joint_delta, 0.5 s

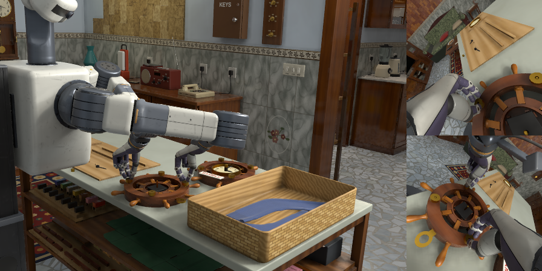R joints 79 37 -95 88 115 -58 -65, 513 -78 69, 0 0 -100, -26 97 0, 7, tips 15 37 124, 23 58 126, 6 59 127, -10 40 66, -21 39 59. L joints 92 9 -114 109 94 -103 -165, 380 71 68, 0 0 -100, 8 -100 0, 12, tips 15 -35 124, 25 -64 127, 6 -60 126, -10 -40 66, -22 -39 60. Torso joints 705. Base. Camera -483 -1149 599, 69 68 -25, 71 -70 3

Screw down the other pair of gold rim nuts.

R506324507281531138006501t500500500i501500500m500499499r500500500l500500500 L457582556385704574844496t500500500i498506498m500502499r500500500l500500500 B500500500
